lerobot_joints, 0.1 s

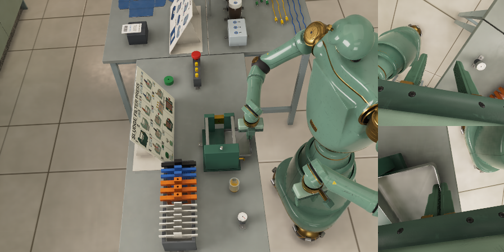R joints 46 27 -64 105 89 -124 33, 399 -111 36, 0 -2 -100, -96 27 0, 2. L joints 95 77 -86 127 127 -112 -4, 368 339 241, 1 0 -100, 100 0 1, 50. Torso joints 341. Base. Camera 846 824 1584, -10 -57 -81, -96 27 -7
{"right_j1.pos": 45.6, "right_j2.pos": 26.5, "right_j3.pos": -63.8, "right_j4.pos": 105.1, "right_j5.pos": 89.0, "right_j6.pos": -123.6, "right_j7.pos": 33.2, "right_grip.pos": 2, "left_j1.pos": 95.1, "left_j2.pos": 77.4, "left_j3.pos": -86.3, "left_j4.pos": 127.4, "left_j5.pos": 127.0, "left_j6.pos": -111.9, "left_j7.pos": -3.7, "left_grip.pos": 45, "t1.pos": 340.9, "forward.pos": 0.0, "left.pos": 0.0, "turn_left.pos": 0.0}

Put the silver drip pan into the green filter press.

{"right_j1.pos": 45.4, "right_j2.pos": 26.4, "right_j3.pos": -63.7, "right_j4.pos": 104.2, "right_j5.pos": 87.9, "right_j6.pos": -123.0, "right_j7.pos": 32.1, "right_grip.pos": 19, "left_j1.pos": 95.1, "left_j2.pos": 77.4, "left_j3.pos": -86.3, "left_j4.pos": 127.4, "left_j5.pos": 127.0, "left_j6.pos": -111.9, "left_j7.pos": -3.7, "left_grip.pos": 45, "t1.pos": 340.9, "forward.pos": -0.1, "left.pos": 0.0, "turn_left.pos": 0.0}
